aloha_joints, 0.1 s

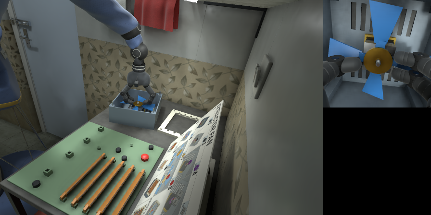R joints -16 131 -4 112 -51 26 -7, 613 -621 68, 4 0 -100, -70 71 -3, 48, tips 0 -36 159, 15 35 160, -15 35 161. Torso joints 533. Base. Camera 143 -1279 521, 60 62 -50, 76 -65 11
[-0.283, 2.288, -0.062, 1.955, -0.887, 0.455, -0.128, 0.32, 0.000, -0.036, 0.159, 0.015, 0.035, 0.160, -0.015, 0.035, 0.161, 0.533, 0.000, 0.000, 0.000]

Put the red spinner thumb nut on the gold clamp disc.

[-0.280, 2.289, -0.062, 1.955, -0.888, 0.457, -0.128, 0.32, 0.000, -0.037, 0.159, 0.015, 0.035, 0.160, -0.015, 0.035, 0.161, 0.533, 0.000, 0.000, 0.000]
